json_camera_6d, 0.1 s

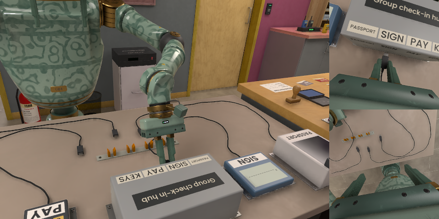R -287 -243 664, -5 89 45, -92 13 -37, 110. L 7 138 637, 13 99 3, -91 13 -38, 17. Base. Camera 464, 5 -89 -45
{"right": {"position": [-0.287, -0.243, 0.664], "rotation": [0.393, 0.436, -0.809, -0.918, 0.135, -0.373], "gripper": 0.110}, "left": {"position": [0.007, 0.138, 0.637], "rotation": [0.382, -0.025, -0.924, -0.915, 0.132, -0.381], "gripper": 0.017}, "base": [0.000, 0.000, 0.000]}

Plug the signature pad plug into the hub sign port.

{"right": {"position": [-0.287, -0.243, 0.664], "rotation": [0.393, 0.435, -0.810, -0.918, 0.135, -0.373], "gripper": 0.110}, "left": {"position": [0.009, 0.142, 0.630], "rotation": [0.382, -0.025, -0.924, -0.915, 0.132, -0.382], "gripper": 0.000}, "base": [0.000, 0.000, 0.000]}
